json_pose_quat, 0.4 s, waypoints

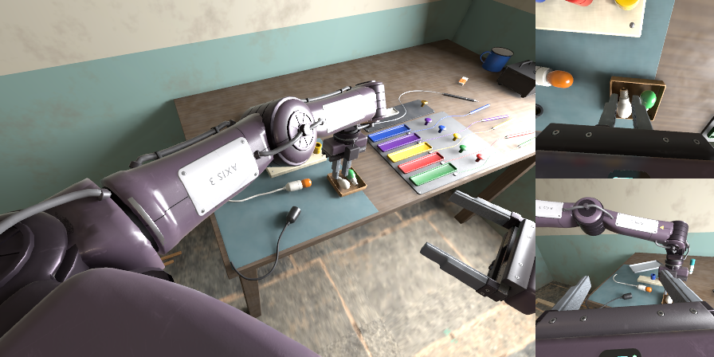R 421 -92 276, 19 98 -7, 98 -19 0, 110. L 651 111 38, -11 -15 -98, 80 -60 0, 22. Camera 121 38 614, 54 33 -78, 52 -85 0
{"right": {"position": [0.421, -0.092, 0.276], "rotation": [0.433, -0.564, -0.466, -0.527], "gripper": 0.110}, "left": {"position": [0.651, 0.111, 0.038], "rotation": [0.042, 0.892, 0.443, -0.083], "gripper": 0.022}}

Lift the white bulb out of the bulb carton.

{"left": {"position": [0.649, 0.109, 0.022], "rotation": [0.045, 0.892, 0.443, -0.083], "gripper": 0.019}}
